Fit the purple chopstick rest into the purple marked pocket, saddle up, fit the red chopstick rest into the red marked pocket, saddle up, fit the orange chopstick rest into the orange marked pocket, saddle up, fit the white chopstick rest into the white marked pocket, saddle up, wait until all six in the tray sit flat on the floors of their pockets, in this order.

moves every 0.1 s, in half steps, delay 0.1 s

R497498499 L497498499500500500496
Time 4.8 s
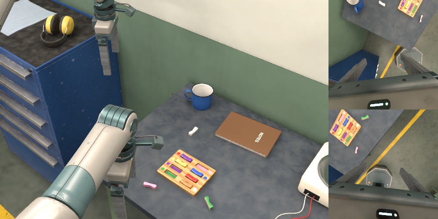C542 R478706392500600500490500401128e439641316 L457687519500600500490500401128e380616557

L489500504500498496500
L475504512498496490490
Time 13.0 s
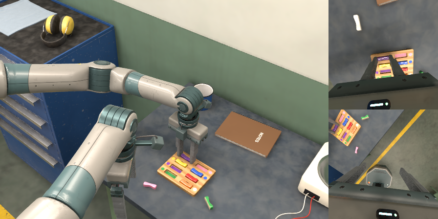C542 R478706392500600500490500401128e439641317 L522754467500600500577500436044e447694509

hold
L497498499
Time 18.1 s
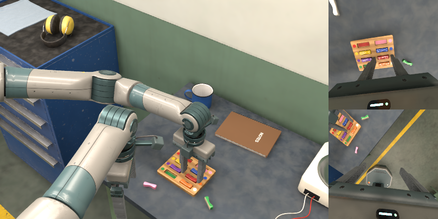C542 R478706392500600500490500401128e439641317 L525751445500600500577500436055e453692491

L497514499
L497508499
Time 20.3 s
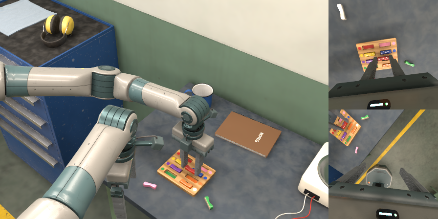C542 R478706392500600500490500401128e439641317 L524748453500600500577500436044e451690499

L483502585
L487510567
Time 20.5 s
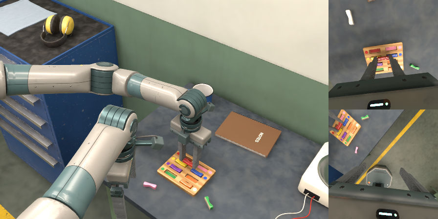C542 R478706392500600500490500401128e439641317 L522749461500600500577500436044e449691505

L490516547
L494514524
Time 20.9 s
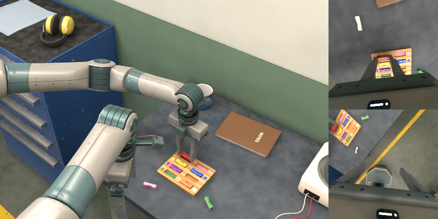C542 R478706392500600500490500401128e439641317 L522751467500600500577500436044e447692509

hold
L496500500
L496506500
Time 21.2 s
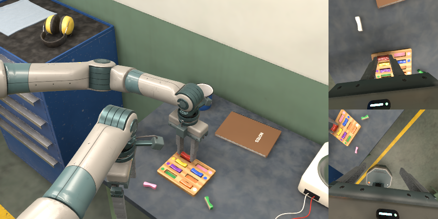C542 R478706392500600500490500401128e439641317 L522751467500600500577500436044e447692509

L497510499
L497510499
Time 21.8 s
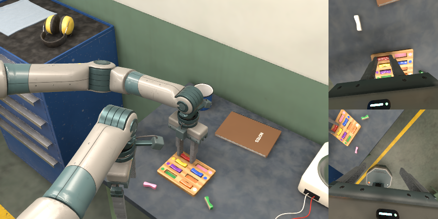C542 R478706392500600500490500401128e439641317 L522754467500600500577500436044e447694509

hold
hold
L497498499500500500511
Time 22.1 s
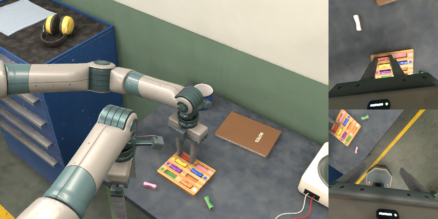C542 R478706392500600500490500401128e439641317 L522754467500600500577500436044e447694508

hold
hold
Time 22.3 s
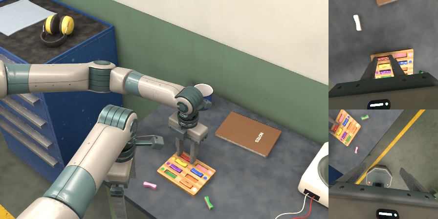C542 R478706392500600500490500401128e439641317 L522754467500600500577500436055e447694508

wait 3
L497484499
L498474494
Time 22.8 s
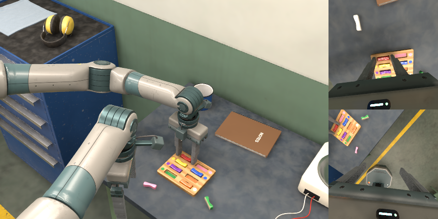C542 R478706392500600500490500401128e439641317 L522754467500600500577500436055e447694508

L497468480
L495474457e512484476
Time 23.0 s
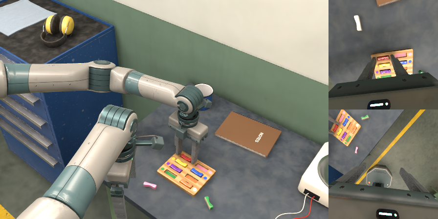C542 R478706392500600500490500401128e439641317 L522752467500600500577500436055e447693508

L494478427
L496482403
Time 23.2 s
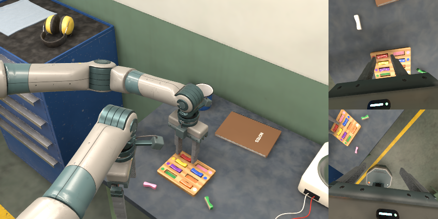C542 R478706392500600500490500401128e439641317 L521750464500600500577500436055e448692507

L493490391
L493498391
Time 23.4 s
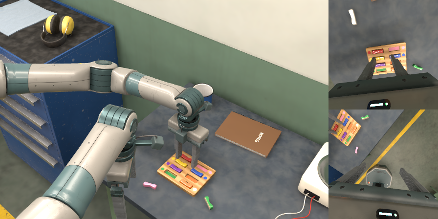C542 R478706392500600500490500401128e439641317 L521749454500600500577500436055e451691500

L495506412
L495512436
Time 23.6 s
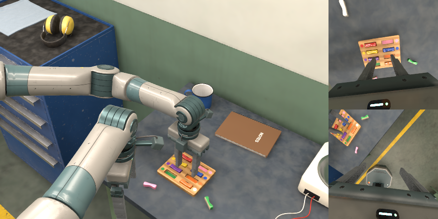C542 R478706392500600500490500401128e439641317 L521749447500600500577500436055e452691497

L496512465
hold
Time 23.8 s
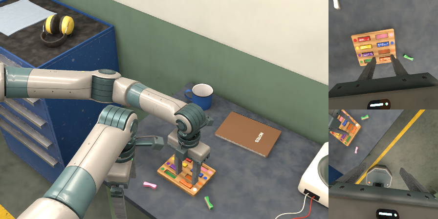C542 R478706392500600500490500401128e439641317 L521750441500600500577500436055e453692492

hold
L497498499
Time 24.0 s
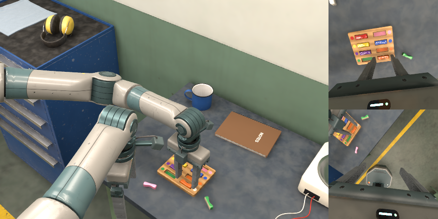C542 R478706392500600500490500401128e439641317 L520751439500600500577500436055e453693491

hold
L497498499
L497506499
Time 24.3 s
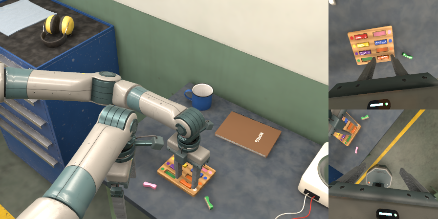C542 R478706392500600500490500401128e439641317 L520751439500600500577500436055e453693491

L497514499
L497518499
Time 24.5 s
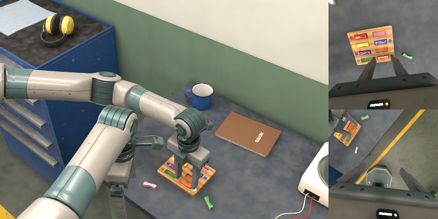C542 R478706392500600500490500401128e439641317 L520751439500600500577500436055e453693491

L497514499
hold
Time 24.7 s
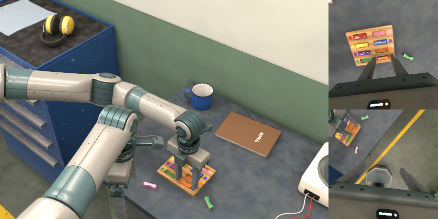C542 R478706392500600500490500401128e439641317 L520753439500600500577500436055e453694491

hold
hold
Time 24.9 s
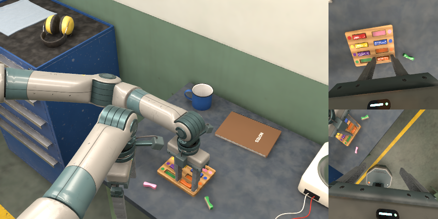C542 R478706392500600500490500401128e439641317 L520754439500600500577500436055e452694491

L498498501499500498486
hold
hold
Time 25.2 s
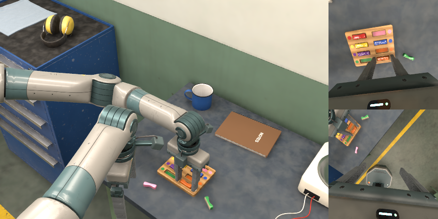C542 R478706392500600500490500401128e439641317 L520754439500600500577500436044e452695491

L497498499500500500494
hold
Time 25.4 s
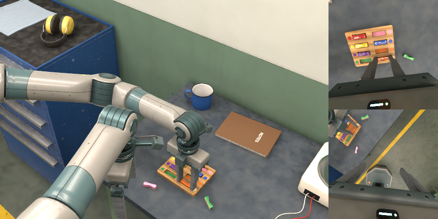C542 R478706392500600500490500401128e439641317 L520754439501600500577499436044e452695491

hold
hold
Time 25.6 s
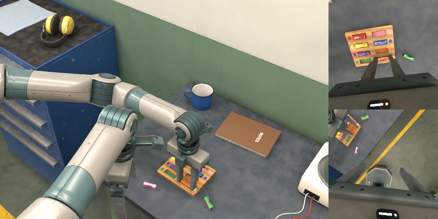C542 R478706392500600500490500401128e439641317 L520754439500600500577499436044e452695491

hold
L497492499
L496484500
L497474499
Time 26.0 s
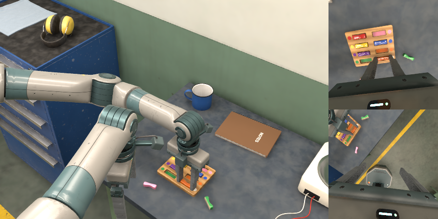C542 R478706392500600500490500401128e439641317 L520754439500600500577499436044e452695491

L499470503
L509474512
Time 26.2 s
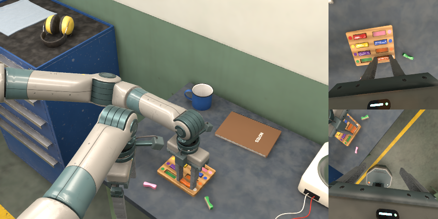C542 R478706392500600500490500401128e439641317 L520752439501600500577499436044e452694491

L518482525
L523498532
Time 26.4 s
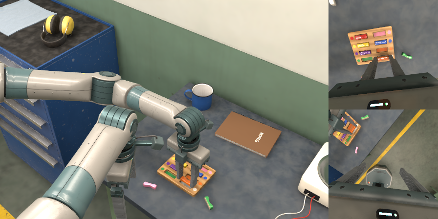C542 R478706392500600500490500401128e439641317 L521750440500600500577499436044e453692491

L522508530
L513510518
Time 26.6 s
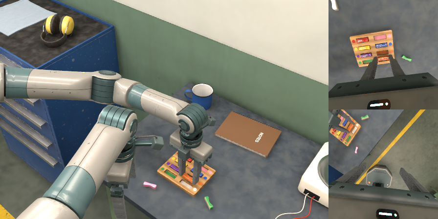C542 R478706392500600500490500401128e439641317 L523750443500600499577500436044e453692491

L505506509
hold
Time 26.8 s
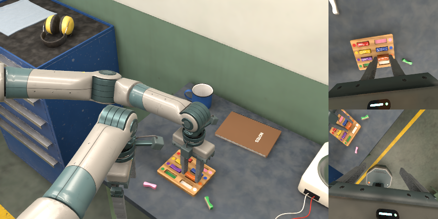C542 R478706392500600500490500401128e439641317 L525751445500600499577500436044e453692491

hold
hold
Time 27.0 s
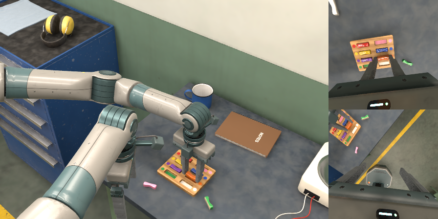C542 R478706392500600500490500401128e439641317 L525751445500600500577499436044e453692491

L497500499
L497504499
L497508499
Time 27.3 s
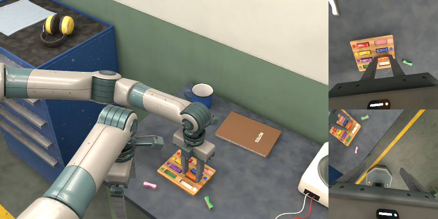C542 R478706392500600500490500401128e439641317 L525751445501600500577499436044e453692491

L497510499
L497510499
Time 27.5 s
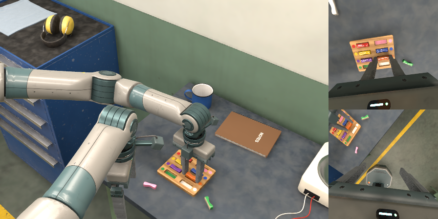C542 R478706392500600500490500401128e439641317 L525752445500600500577499436044e453692491

L497508499
hold
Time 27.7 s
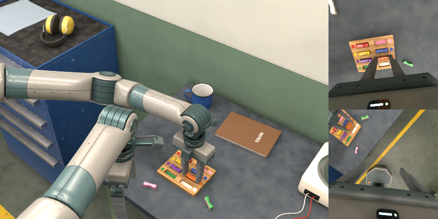C542 R478706392500600500490500401128e439641317 L525753445500600500577499436044e453693491

hold
hold
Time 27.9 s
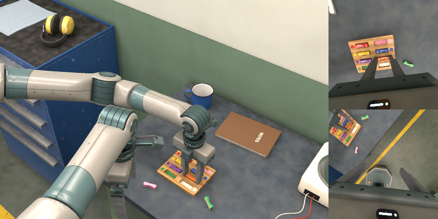C542 R478706392500600500490500401128e439641317 L525754445500600500577499436044e453693491

L497498499500500500511
hold
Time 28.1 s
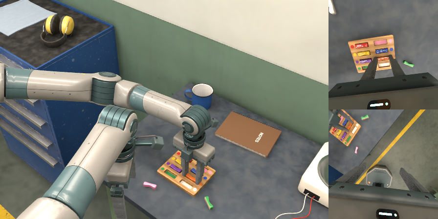C542 R478706392500600500490500401128e439641317 L525754445500600500577499436044e453693491

L497496499
hold
